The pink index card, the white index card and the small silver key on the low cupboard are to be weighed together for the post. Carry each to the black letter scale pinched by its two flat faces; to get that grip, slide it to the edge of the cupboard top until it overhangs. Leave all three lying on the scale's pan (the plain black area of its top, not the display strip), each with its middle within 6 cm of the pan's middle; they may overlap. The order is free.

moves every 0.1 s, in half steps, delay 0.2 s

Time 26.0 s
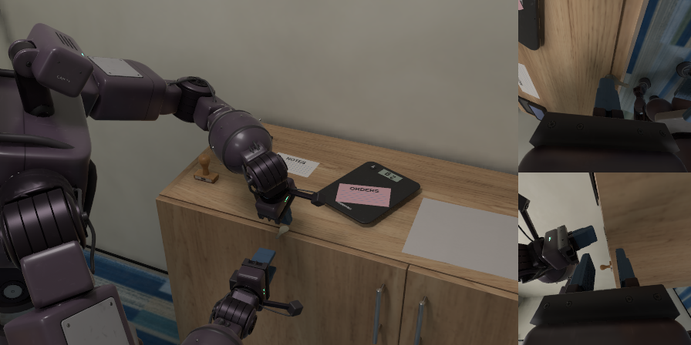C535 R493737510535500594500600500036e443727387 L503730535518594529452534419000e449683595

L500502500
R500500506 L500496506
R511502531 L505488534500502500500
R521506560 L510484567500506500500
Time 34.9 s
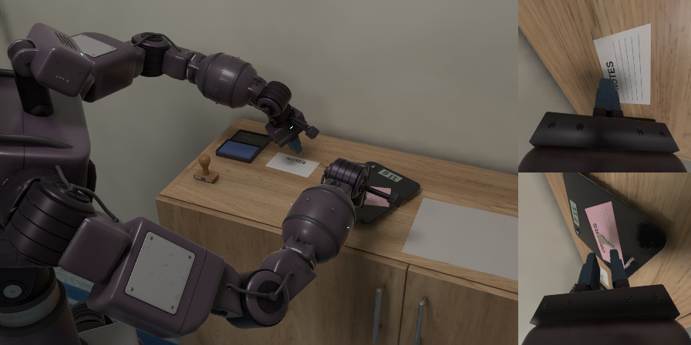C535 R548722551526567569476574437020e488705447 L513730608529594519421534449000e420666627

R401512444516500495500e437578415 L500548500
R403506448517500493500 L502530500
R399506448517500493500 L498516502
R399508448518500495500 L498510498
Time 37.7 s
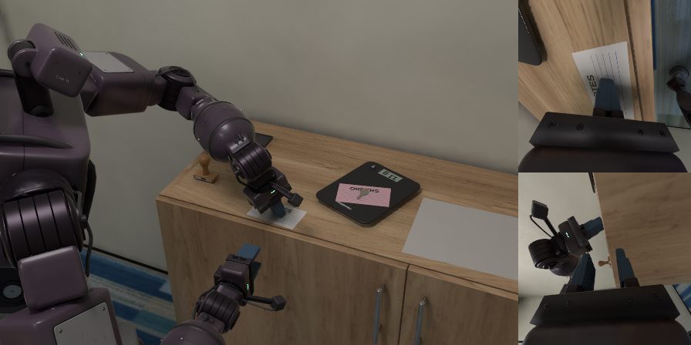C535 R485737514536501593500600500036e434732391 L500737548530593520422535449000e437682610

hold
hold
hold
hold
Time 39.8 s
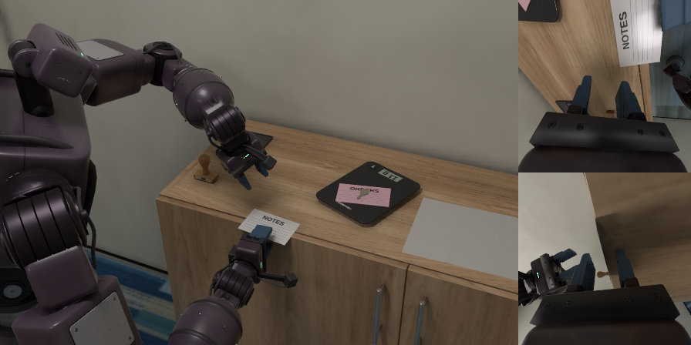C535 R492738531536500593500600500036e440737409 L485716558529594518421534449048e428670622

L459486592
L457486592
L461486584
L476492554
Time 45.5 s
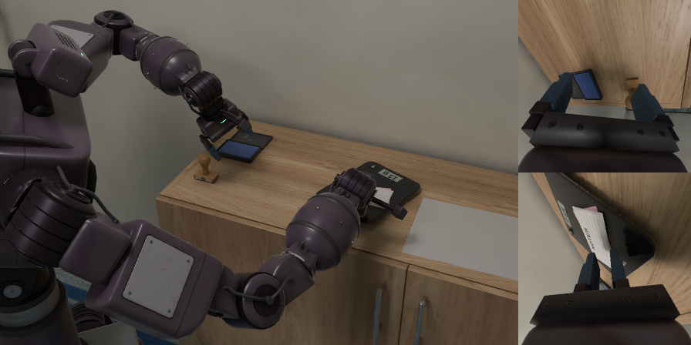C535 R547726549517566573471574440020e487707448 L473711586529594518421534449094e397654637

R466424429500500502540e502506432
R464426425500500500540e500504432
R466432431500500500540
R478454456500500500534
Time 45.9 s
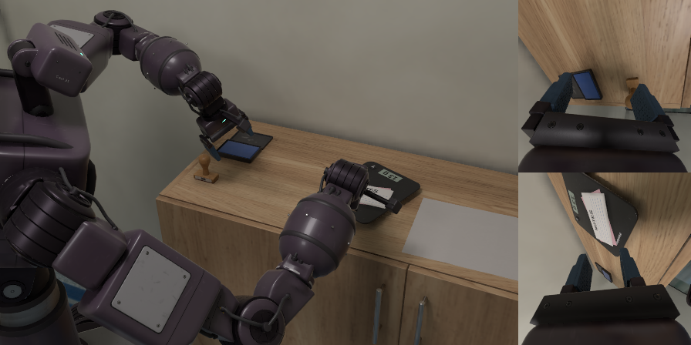C535 R541711535517566573470574440053e486709436 L472711586529594518421534449094e397654637

R491484485
R500500500500498502500
hold
R500498500
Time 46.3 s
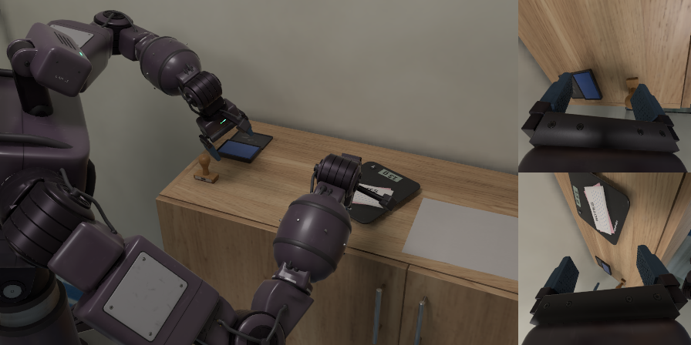C535 R537703527518566573470574440094e486709427 L472711586529594518421534449094e397654637

hold
hold
hold
hold
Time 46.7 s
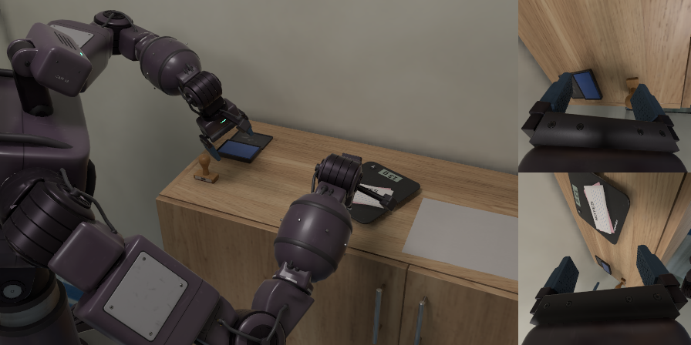C535 R537703527517566573470574440094e487709427 L472711586529594518421534449094e397654637

hold
hold
hold
hold
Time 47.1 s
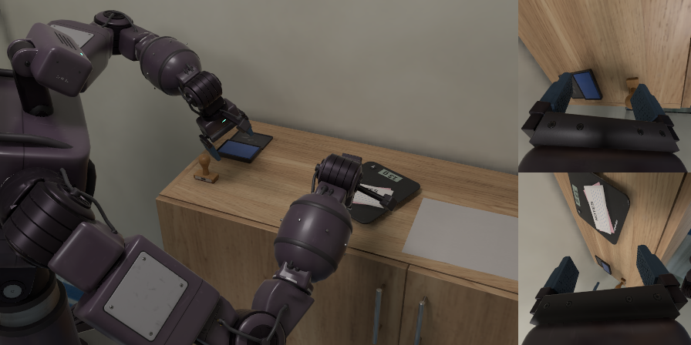C535 R537703527517566573470574440094e487709427 L472711586529594518421534449094e397654637

hold
hold
hold
hold
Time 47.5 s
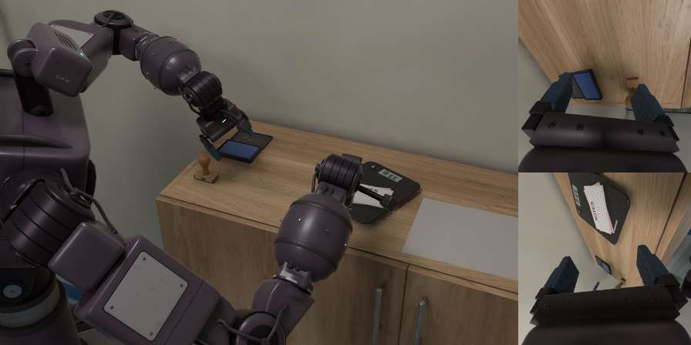C535 R537703527517566573470574440094e487709427 L472711586529594518421534449094e397654637

done
